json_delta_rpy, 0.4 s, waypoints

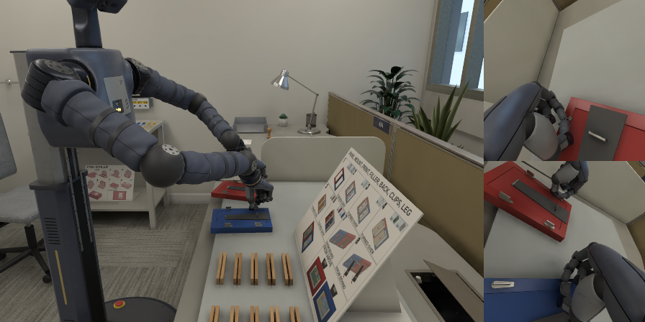R 522 66 49, 0 0 -100, 37 93 0, 0, tips 15 37 106, 20 53 107, 6 44 71, -10 41 63, -21 39 57. L 509 293 48, 1 -1 -100, -80 -60 0, 0, tips 18 -38 105, 19 -52 107, 7 -44 70, -10 -40 62, -21 -40 56. Base. Camera 600 -991 541, -11 95 -29, 99 11 -1

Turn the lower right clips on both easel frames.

{"right": {"position": {"x": -3.1, "y": -5.8, "z": -7.0}, "rotation": {"roll": -0.3, "pitch": -0.1, "yaw": -36.9}, "thumb": {"thumb_x": 3.6, "thumb_y": 8.9, "thumb_z": -4.0}, "index": {"index_x": 0.5, "index_y": -9.6, "index_z": -4.7}, "middle": {"middle_x": 0.0, "middle_y": 0.0, "middle_z": -2.0}, "ring": {"ring_x": -0.1, "ring_y": 0.2, "ring_z": -1.0}, "little": {"little_x": -0.1, "little_y": 1.0, "little_z": -1.4}}, "left": {"position": {"x": -2.7, "y": -0.1, "z": -9.0}, "rotation": {"roll": -0.3, "pitch": 0.3, "yaw": -48.2}, "thumb": {"thumb_x": 2.8, "thumb_y": -22.2, "thumb_z": -15.7}, "index": {"index_x": 4.9, "index_y": 20.8, "index_z": -15.7}, "middle": {"middle_x": 0.0, "middle_y": 0.0, "middle_z": -4.7}, "ring": {"ring_x": 0.1, "ring_y": -0.8, "ring_z": -4.3}, "little": {"little_x": 0.2, "little_y": 0.4, "little_z": -3.0}}}
